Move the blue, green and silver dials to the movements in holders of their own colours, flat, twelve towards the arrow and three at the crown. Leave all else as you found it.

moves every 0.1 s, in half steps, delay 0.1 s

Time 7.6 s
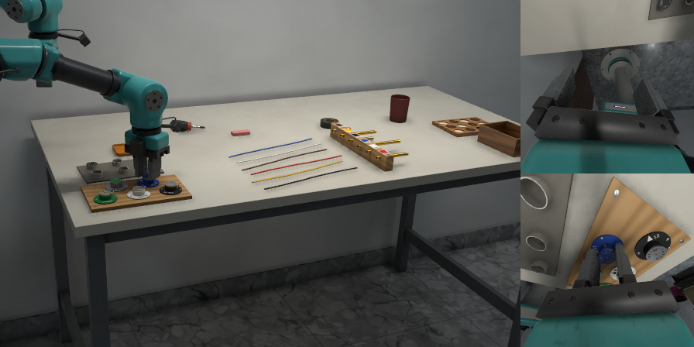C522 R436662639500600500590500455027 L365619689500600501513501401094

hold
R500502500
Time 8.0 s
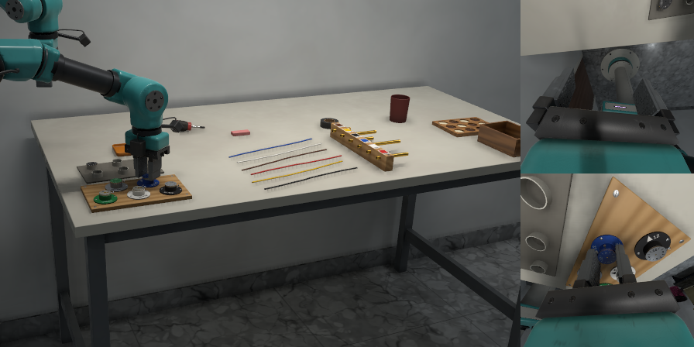C522 R436662639500600500590500455027 L365619689500600501513501401094

hold
hold
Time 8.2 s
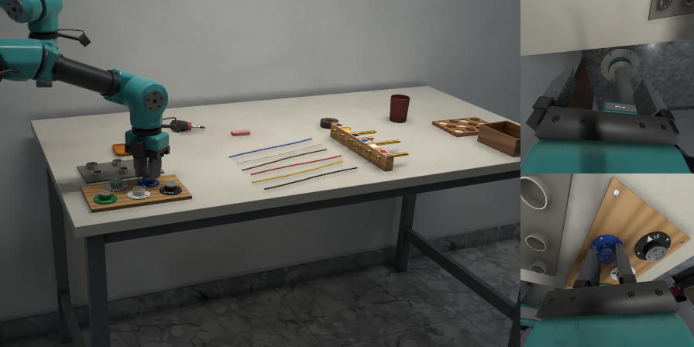C522 R436662639500600500590500455027 L365619689500600501513501401094

R500502500500498500500
hold
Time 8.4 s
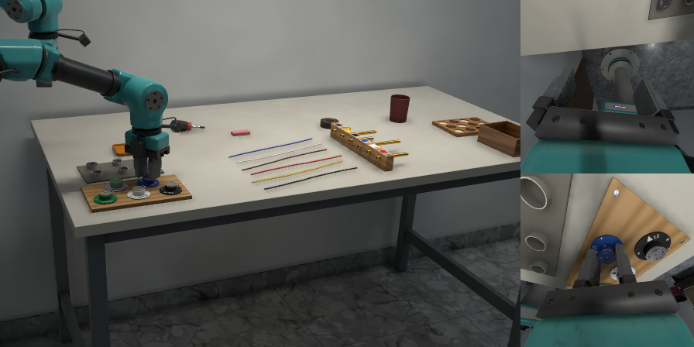C522 R436662639500600500590500456027 L365619689500600501513501401094

hold
hold
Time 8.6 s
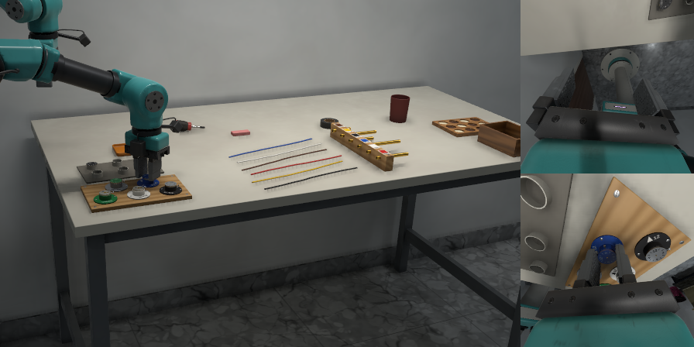C522 R436662639500600500590500456027 L365619689500600501513501401094

hold
hold
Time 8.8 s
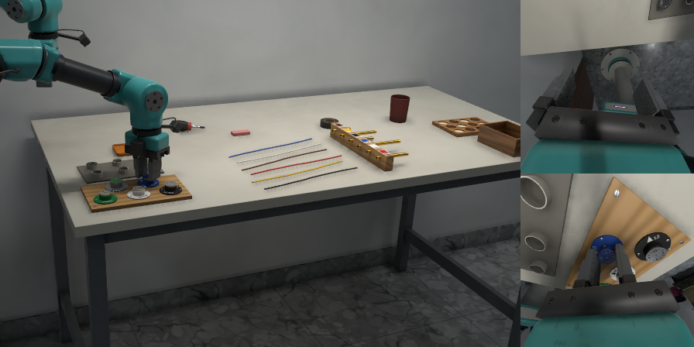C522 R436662639500600500590500456027 L365619689500600501513501401094

hold
hold
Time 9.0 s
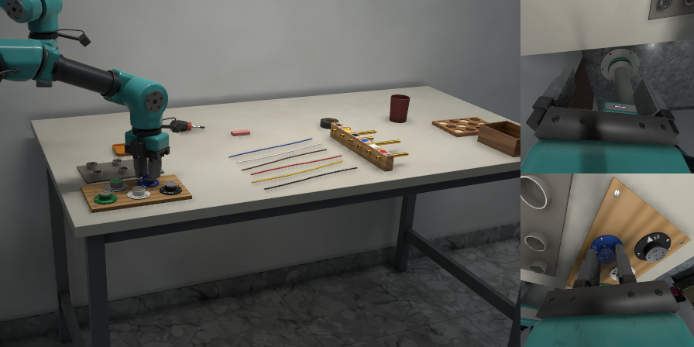C522 R436662639500600500590500456027 L365619689500600501513501401094

hold
R500502500
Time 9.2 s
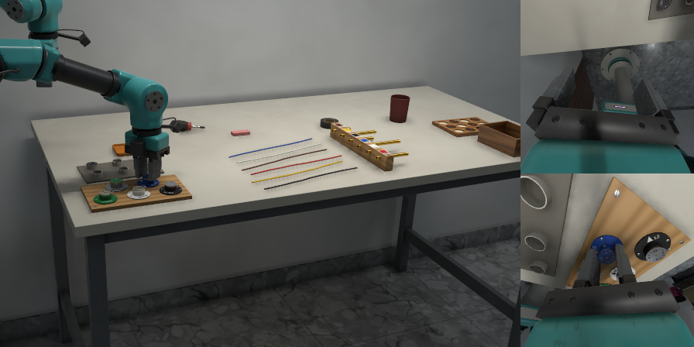C522 R436662639500600500590500456027 L365619689500600501513501401094

hold
hold
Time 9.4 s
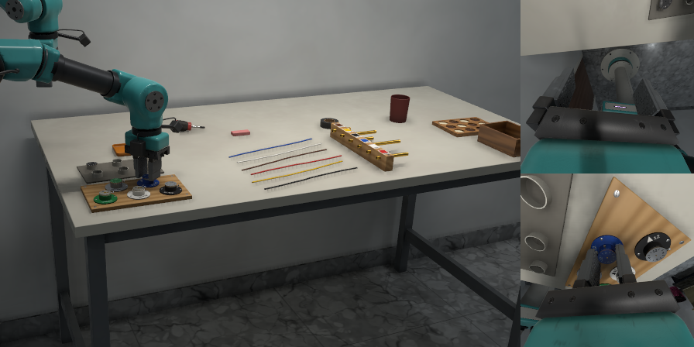C522 R436662639500600500590500456027 L365619689500600501513501401094

R500502500
hold
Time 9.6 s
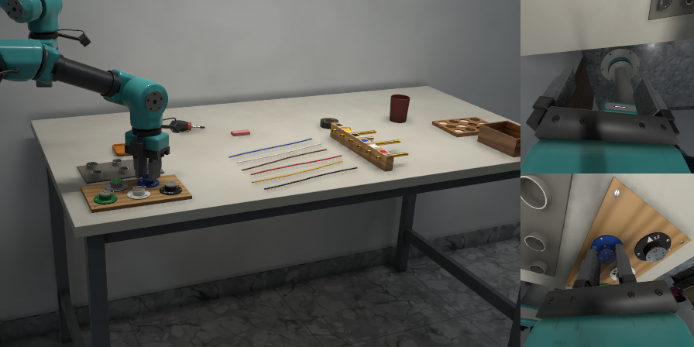C522 R436662639500600500590500456027 L365619689500600501513501401094

hold
R500502500500500500511
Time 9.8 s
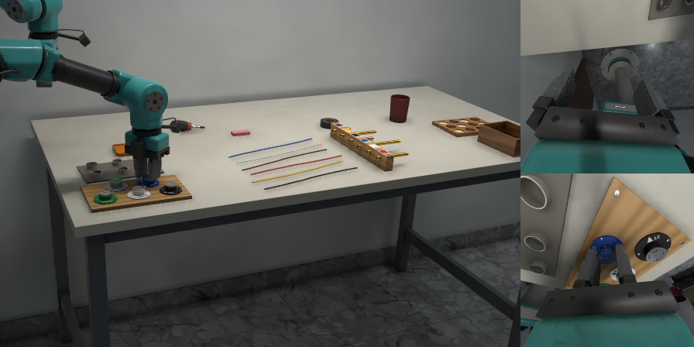C522 R436662639500600500590500456027 L365619689500600501513501401094

hold
hold
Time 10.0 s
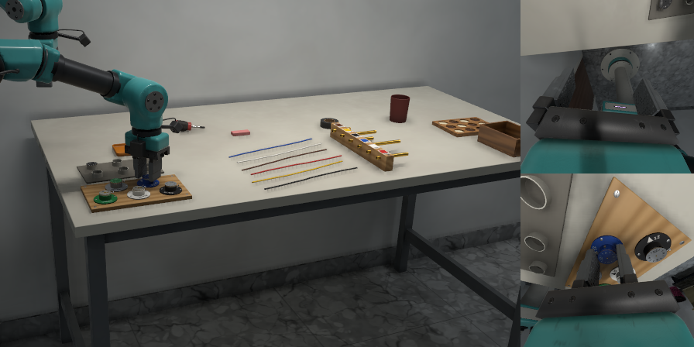C522 R436662639500600500590500456034 L365619689500600501513501401094

hold
R500494500
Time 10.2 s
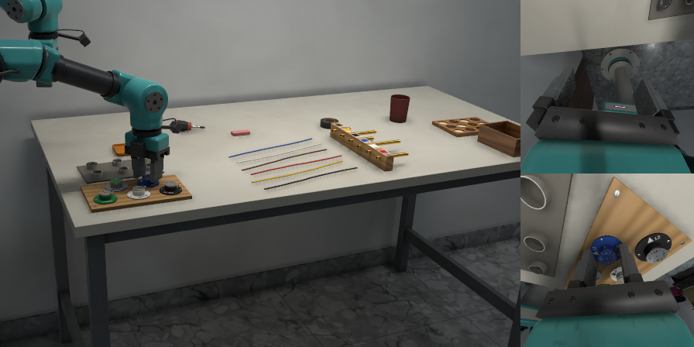C522 R436662639500600500590500456038 L365619689500600501513501401094

R500488500
R498484499500508500500
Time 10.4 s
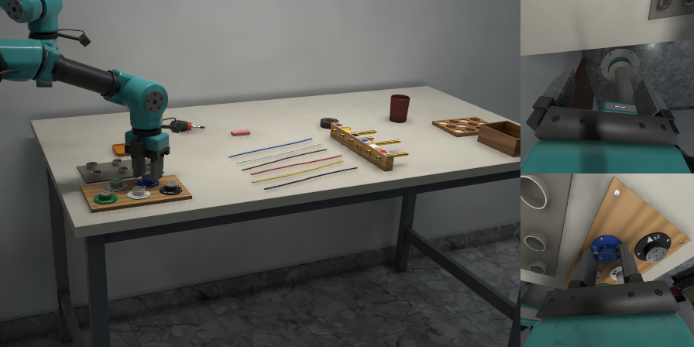C522 R436662639500600500590500456038 L365619689500600501513501401094

R496484499500520500500
R489482495500530500500
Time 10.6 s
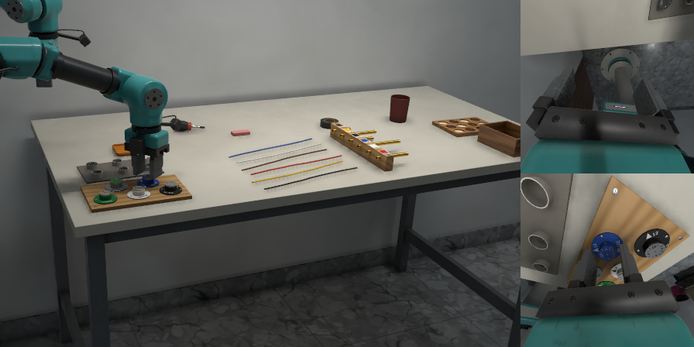C522 R436660639500600500588500452038 L365619689500600501513501401094

R481484492500536500500
R474486488500538500500
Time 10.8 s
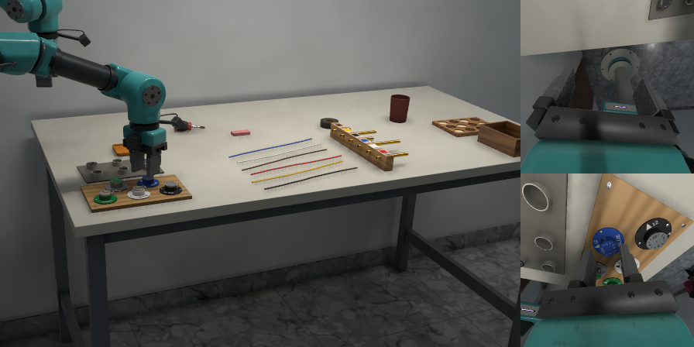C522 R435658638500600500581500442038 L365619689500600501513501401094

R467490486500538500500
R465492485500538500500
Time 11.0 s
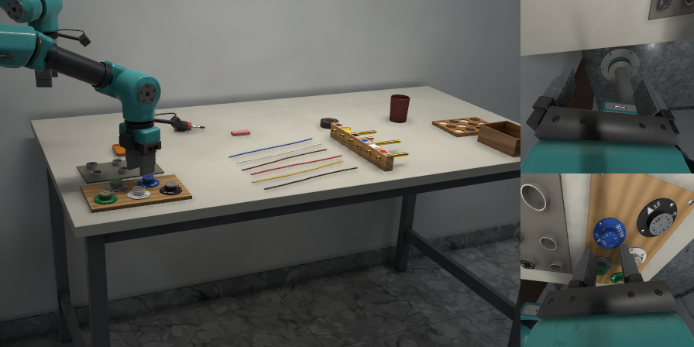C522 R432657637500600500572499430038 L365619689500600501513501401094

R465494485499538502500
R465498485499540502500
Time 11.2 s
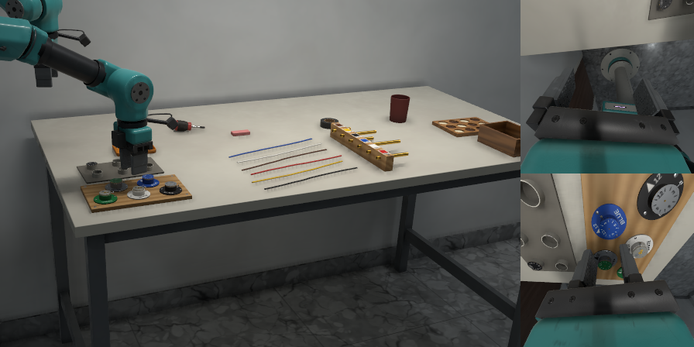C522 R428656635500600500561499421038 L365619689500600501513501401094

R465504485500540500500
R469508486500538500500
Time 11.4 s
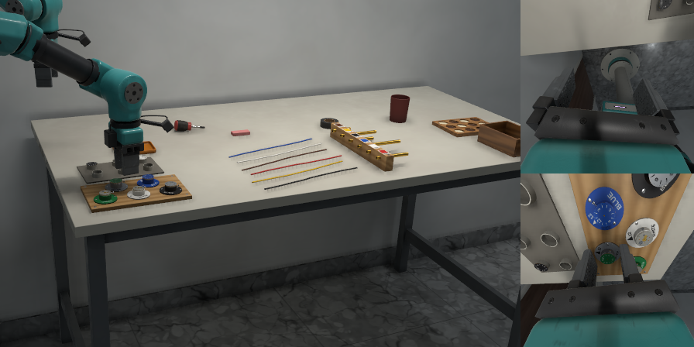C522 R424656633500600500548500412038 L365619689500600501513501401094

R474510488500538500500
R482510490500536500500
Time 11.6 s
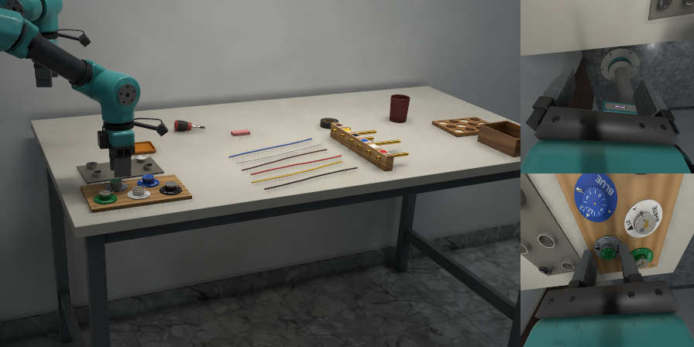C522 R421657632500600500535500406038 L365619689500600501513501401094

R491510495500530500500
R496512499500520500500
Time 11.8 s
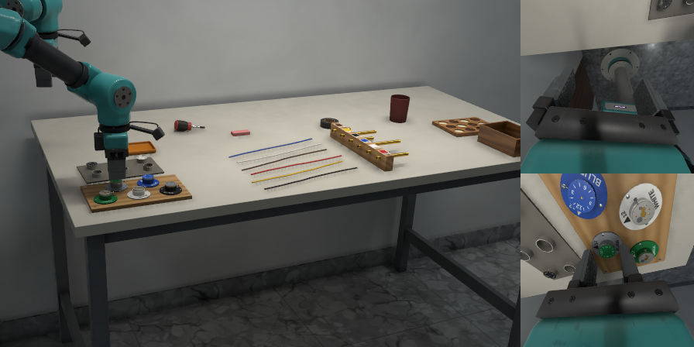C522 R419658631500600500522500402038 L365619689500600501513501401094

R498518499500510500500
R500516500
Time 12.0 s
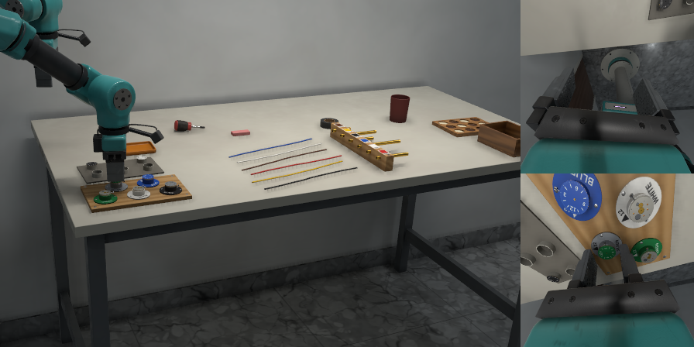C522 R419660631500600500516500401038 L365619689500600501513501401094

R500512500
R500506500
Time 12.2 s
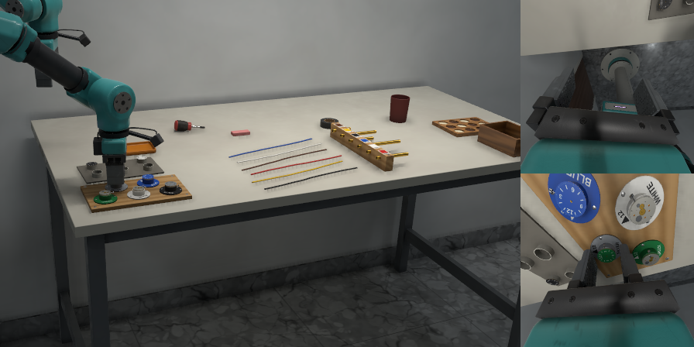C522 R419661631500600500515500401038 L365619689500600501513501401094

R500504500
hold
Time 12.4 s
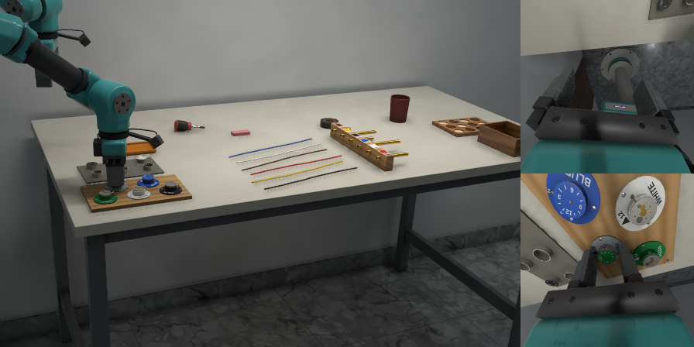C522 R419662631500600500515500401038 L365619689500600501513501401094

hold
hold
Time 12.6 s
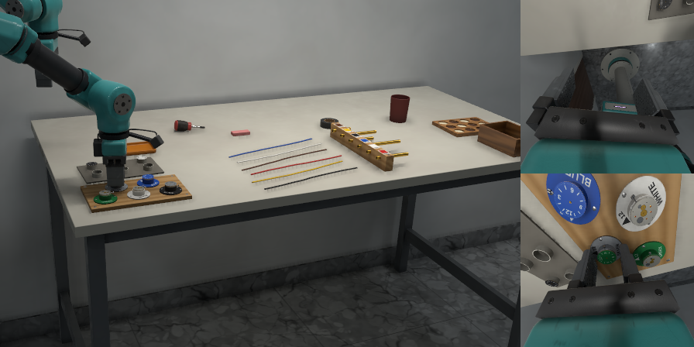C522 R419662631500600500516500401038 L365619689500600501513501401094

R500500500500500500493
hold
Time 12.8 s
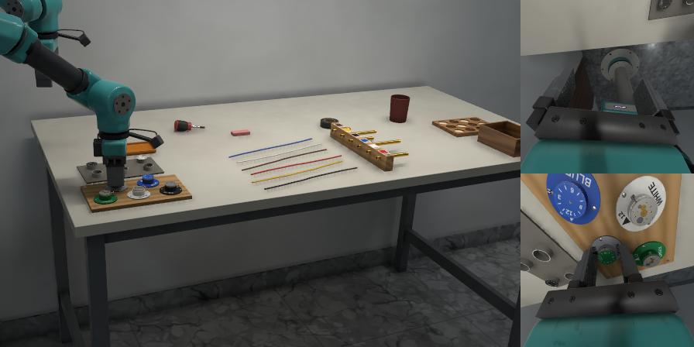C522 R419662631500600500516500401038 L365619689500600501513501401094

R499500502
R499500502500500500493
